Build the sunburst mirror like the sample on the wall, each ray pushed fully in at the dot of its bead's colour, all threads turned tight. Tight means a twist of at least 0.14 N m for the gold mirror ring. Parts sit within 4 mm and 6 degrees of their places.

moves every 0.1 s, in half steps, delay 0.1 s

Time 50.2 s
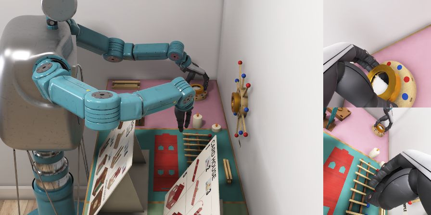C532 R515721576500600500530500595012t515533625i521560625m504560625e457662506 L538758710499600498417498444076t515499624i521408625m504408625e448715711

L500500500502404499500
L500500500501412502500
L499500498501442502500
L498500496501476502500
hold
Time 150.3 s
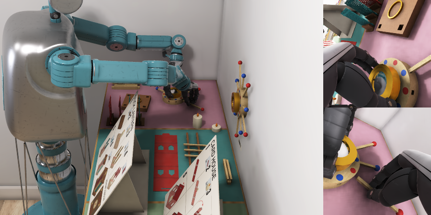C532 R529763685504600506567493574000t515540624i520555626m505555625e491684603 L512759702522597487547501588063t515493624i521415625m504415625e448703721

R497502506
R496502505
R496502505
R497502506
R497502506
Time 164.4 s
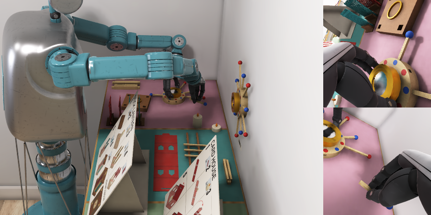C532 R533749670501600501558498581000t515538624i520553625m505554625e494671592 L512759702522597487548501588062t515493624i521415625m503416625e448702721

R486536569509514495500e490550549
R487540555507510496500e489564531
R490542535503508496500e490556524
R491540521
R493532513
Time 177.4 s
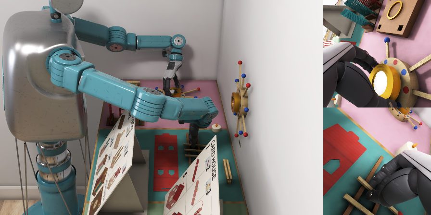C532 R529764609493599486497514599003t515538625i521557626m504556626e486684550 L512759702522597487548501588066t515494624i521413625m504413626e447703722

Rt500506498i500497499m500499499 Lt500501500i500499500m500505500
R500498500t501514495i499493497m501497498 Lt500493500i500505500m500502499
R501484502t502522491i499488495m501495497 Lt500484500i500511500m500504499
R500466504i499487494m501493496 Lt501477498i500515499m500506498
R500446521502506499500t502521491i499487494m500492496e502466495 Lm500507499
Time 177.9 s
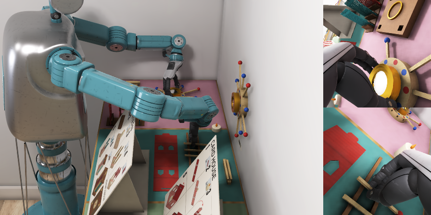C532 R529760609493599486497514599000t515540624i521555625m505555626e486683549 L512759702522597488548500588063t515492625i521414625m504415625e447704722

R499436539504514498500t502520492 Lt501478498i500514499m500508499
R499438564504522498500i499487495 L500502500
R499450585504528498500 L500506500
R502460599505530497500e519468542 L500510500
R501468602507532496500 L501512502
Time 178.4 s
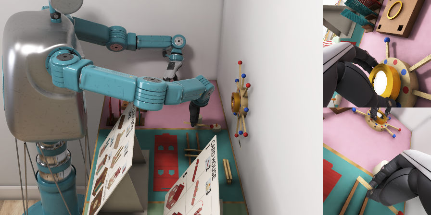C532 R529746627493599491518511598000t515540624i521555625m504555625e489673554 L512759702522597487548501588062t515492625i521414625m504415625e448703721

R502476604506532494500 L501516502
R503488606505532493500 L498518501
R506500606506532490500e516472580
R506510606508532489500e513476591
R506522604509530491500e508490598 L500518500
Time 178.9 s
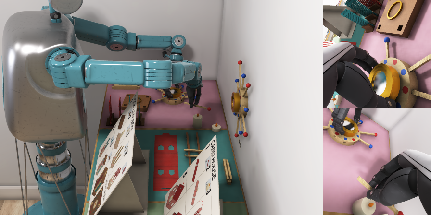C532 R530744655498600497546503589000t515540624i521555625m504555625e494666574 L512759702522597487548501588062t514492625i521414625m504415625e448703721

R506532599510528492500 Lt503478498i499514499
R505540593511526494500
R505542584509522495500
R503544569507518496500e491558555
R500546555505514497500e489562542
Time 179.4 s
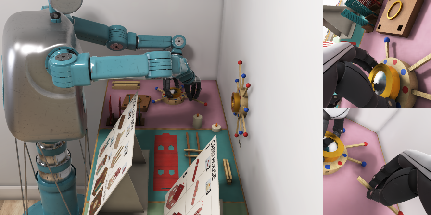C532 R531753679504600504563494577000t515540624i521555625m504555625e494675596 L512759702522597487548501588062t515492625i521414625m504415625e448702721

R499546535504510498500e489550531
R495542521e490536524
R497534511502502499500e493526513
R497526506e495518507
hold
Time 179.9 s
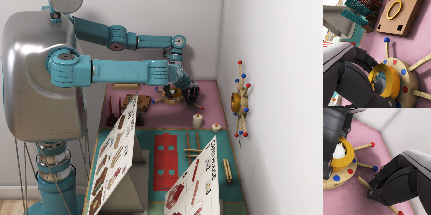C532 R529763685505600506566492574000t515540624i521555625m504555625e492684602 L512759702522597487548501588062t515492625i521414625m504415625e448702721

R501506502
hold
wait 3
R504502500
hold
hold
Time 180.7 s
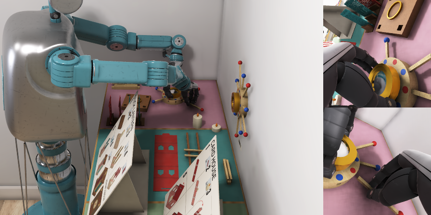C532 R530763685505600506567492574000t515540624i521555625m504555625e491685602 L512759702522597487548501588062t515492625i521414625m504415625e448702721

hold
R497502504498496501500
R494502506497494504500
R495500507497494504500
R495500507
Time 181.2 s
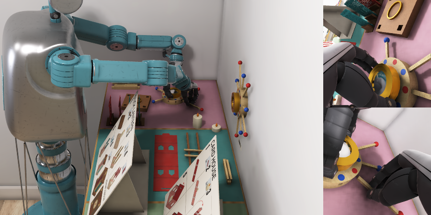C532 R528763686503600505564494576000t515540624i521555625m504555625e491684603 L512759702522597487548501588062t515492625i521414625m504415625e448702721

R496502505
R496502505
R496502505
R497502506
R497502506
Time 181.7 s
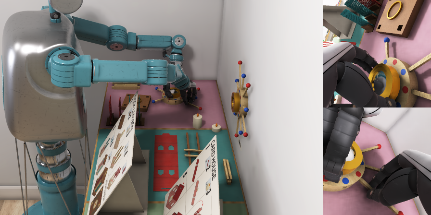C532 R527763687503600505564494577000t515540624i521555625m504555625e491684604 L512759702522597487548501588062t515492625i521414625m504415625e448702721

R496502505
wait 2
R499502503500500500500t502515494i499490496m500494497
R503502501t501505498i500497499m500498499
Rt500499500i500501500m500501500
Rt500499500i500502500
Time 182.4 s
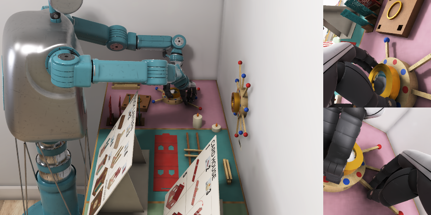C532 R527763687503600505564494577002t515539624i521556625m504555625e491684604 L512759702522597487548501588062t515492625i521414625m504415625e448702721

Rt500499500i500502500m500502500
R502500499t500498500i500502500m500503500
R509492495496504502500t500494500i500505500m500506500
R518482488493508504500t501492500i500507500m500507500
R534482475494508506500i500505500
R551486463496506505500
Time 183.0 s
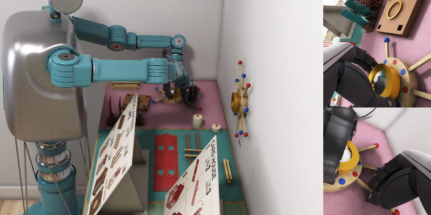C532 R529761685502600502567498575016t515532624i521563625m504563625e491682604 L512759702522597487548501588062t515492625i521414625m504415625e448702721

R558494457496502502500
R555500459e505502484
R552504462e502506487
R547506470
R537516484
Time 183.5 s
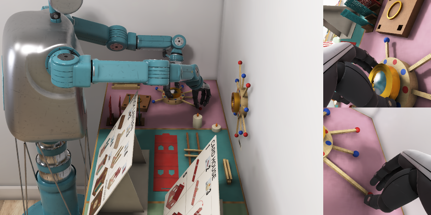C532 R543759675500600500568500573020t515529624i521564625m504564625e492684600 L512759702522597487548501588062t515492625i521414625m504415625e448702721

R527522499
R518520508
R511516508
R506512506
hold
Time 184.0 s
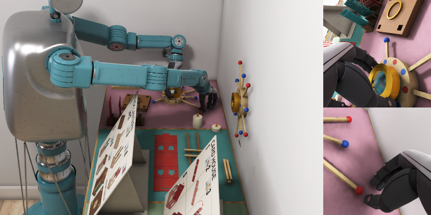C532 R548764674500600500568500574020t515529624i521564625m504564625e490690604 L512759702522597487548501588062t515492625i521414625m504415625e448702721

R503502501
hold
hold
R497502504
R495502507501500502500
R492502511
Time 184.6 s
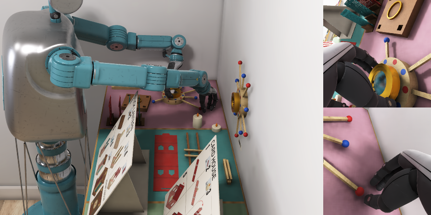C532 R547764675500600500568500574020t515529624i521564625m504564625e490689605 L512759702522597487548501588062t515492625i521414625m504415625e448702721

R489502513
R487502514
R486502517
R485502518
R482500521t507500501
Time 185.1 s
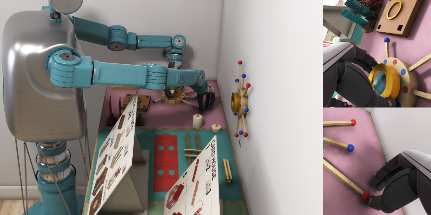C532 R545764677500600500568500573020t509529624i521564625m504564625e490689605 L512759702522597487548501588062t515492625i521414625m504415625e448702721

R478500523t510500501 L500518500
R476502527t513501501
R475502530t516503500
R477502529t518504500
R481502524t520505500
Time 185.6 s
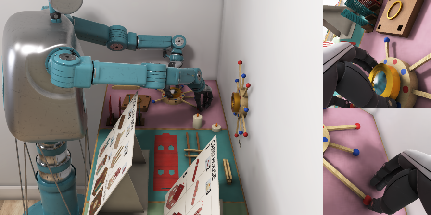C532 R542764680500600499568500574023t505526624i521564625m504564625e489688606 L512759702522597487548501588062t515492625i521414625m504415625e448702721

Rt521506500
Rt522507499
Rt521507498
Rt520506498
Rt519506498
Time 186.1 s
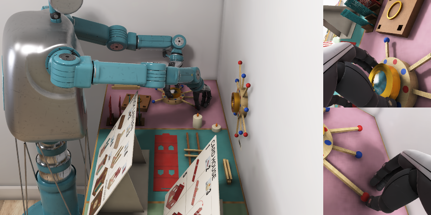C532 R542764680501600499568500574020t512529624i521564625m504564625e489688607 L512759702522597487548501588062t516492625i521414625m504415625e448702721

Rt519505498
R492500514t509505500i500496500m501496500 L500516500
R504500500t504503499i500497499m501498499 L500512500
R518494488t503510498i500493498m500496499 L500506500500500500500
R523476483t503517495i500489497m500494498 L500500500
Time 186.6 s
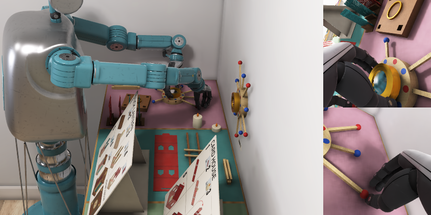C532 R543764679500600500567500574012t516534623i521560624m504561625e490689606 L512759702522597487548501588062t516492625i521414625m504415625e448703721

R519456481t501518494i500489496m500494498e514464479 L500490500
R507434471497498499500i500492497m500495498 L498474501
R497428454495494498500t498489504i500507503m500503502 L500462500498496501500
R490442428490490499500t499489504i500506502 L500468500500484500500t500478498
R485462406487486500500i500505502 L499480498500472500500
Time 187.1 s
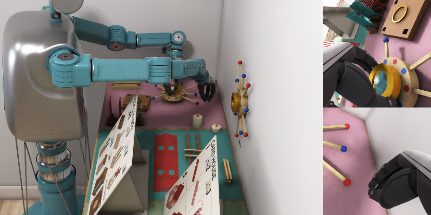C532 R545748668501600496565502576006t515538623i521558625m504559625e494675592 L512753702522597488544501590062t516492625i521414625m504415625e446704724

R483472398487484500500e506458408 L499492498500466500500
R482474396487484500500e499460410 L499496498498464501500
R482476396487484500500e492466415 L499498498498462501500
R482480396485484501500 L499498498499464498500
R484486395485484501500 L499498498499466498500
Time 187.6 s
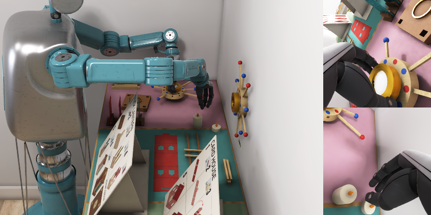C532 R540741640503599485553511584011t515534624i521560626m504560625e493666568 L512752702525597496512501599062t516492625i521414625m504415625e437714729

R484494392484482504500 L499500498500468500500
R484500392485482506500 L501502497500472500500
R485506394485484506500 L501508497500480500500
R486512396483484507500e477500444 L500522500500488500500
R488514395483484507500e474498448 L498532501
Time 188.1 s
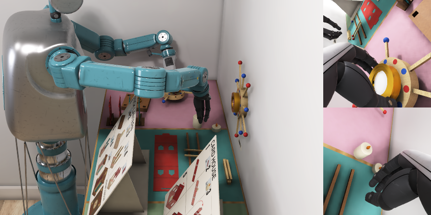C532 R536741611503596472539525589011t515534624i521560626m504560625e486665549 L512754702525597502490501599062t516492625i521414625m504415625e432720730

R488516395484484509500e473504451 L500530500500498500500
R488518395484484509500e472508454 L499518498
R488522395484484509500e475514459 L499510498
R491520396487482509500e475508463
R493522395487482509500e475510466
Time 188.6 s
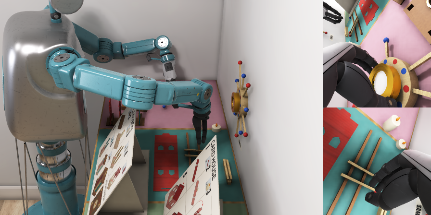C532 R532746583501592460522539589011t515534624i521560626m504560625e479667537 L512759702525597502489501599062t516492625i521414625m504415625e431721730

R494522396487482509500e477512471
R494524401487482509500e480512477
R495522407487484509500 L500500500
R495518416489486508500
R496518429492488507500
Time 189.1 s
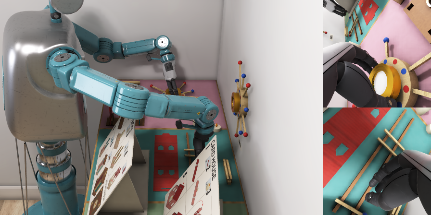C532 R530752557500587450505550587011t515534624i521560626m504560625e474670531 L512759702525597502489501599062t516492625i521414625m504415625e431721730

R496522447494490506500
R498526462495494503500
R500528479496496502500
R501524493
R500512500
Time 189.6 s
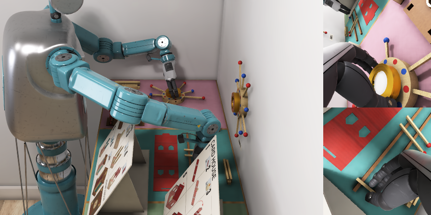C532 R530758548500585447499553585011t515534624i521560626m504560625e474673530 L512759702525597502489501599062t516492625i521414625m504415625e431721730

hold
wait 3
R498500501
hold
hold
R498514496 Lt500480498i500513500m500507499
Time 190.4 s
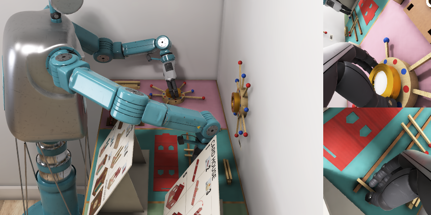C532 R529758548500585447499553585011t515534624i521560626m504560625e474673530 L512759702525597502489501599062t516492625i521414625m504415625e431721730

R497528495 Lt500491500i500506500m500503500
R498530496 Lt500501500i500499500m500499500
R499522498 Lt500501500
R497516495m500505503 Lt500502500i500499500m500498500
R498512492m499509504 L500500500500502500500t500502500i500498500m500498500
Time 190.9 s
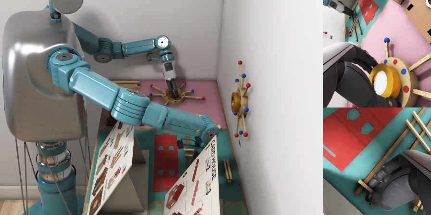C532 R529763548501585448499552585008t515534624i521560626m505553621e474675531 L511759702525597502489501599066t516494625i521412625m504413625e431721730

R498510492498502501500m499511505 L500500500500514500500t500504500i500497500m500496500
Rm499512506 L500500500500526500500i500496500m500496500
R499510494498500501500m499513506 L502498499500532500500i500498500
Rm499515507 L502498499500532500500t499501500
Rm499516507 L503500501502532499500
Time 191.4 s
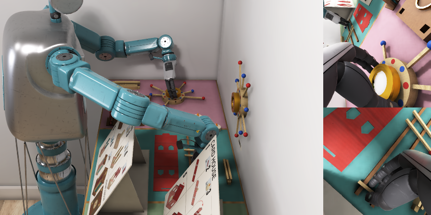C532 R529763548501585447499553585008t515534624i521560626m504553621e474675531 L511758702525597497508501600074t516497625i521408625m504409625e436716729

Rm499517508 L503502501502534499500
Rm499519508 L502500499500534500500
R498510492m499520508 L500500500500532500500
Rm499522509 L503500501503532501500
Rm499523509 L503500501503530501500
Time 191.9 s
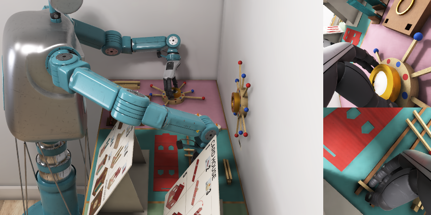C532 R529763548501585447500553585008t515534624i521560626m504554621e474675531 L511759702524597490537501593074t515498625i521408625m504409625e444707724

Rm499524509 L502500499500520500500
Rm499525509
Rm498526510
Rm498527510 L504500498
Rm498529510
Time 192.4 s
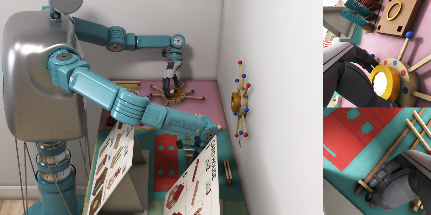C532 R529762548501585447500553585009t515534624i521560626m504555622e474675531 L511759702523597487548500588074t515498625i521408625m504409625e447704722

Rm498530509
R499512494m498531509
R497508495m498532509
R494510494e500498500
R494510494m499509502e500498500
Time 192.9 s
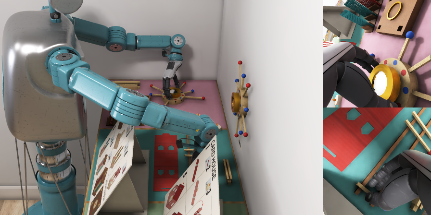C532 R529762548501585447499553585016t515534624i521560626m504570629e474675531 L511759702523597487548500588074t515498625i521408625m504409625e447704722

R494514497m500506502e501500502
R495518496m500504501e502502504
R494516494m501503501
Rm500503501
Rm501503501
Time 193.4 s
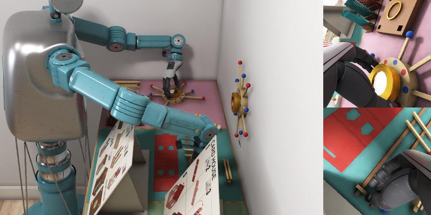C532 R529763548502585448500552585015t515534624i521560626m503566628e474674531 L511759702523597487548500588074t515498625i521408625m504409625e447704722

Rm500502501
R496508493m500502500
R498500496498500501500i500501500m500501500
R500492500500500500500m501500500
R501492497502502499500m500499500
R501498493503504501500m500496499
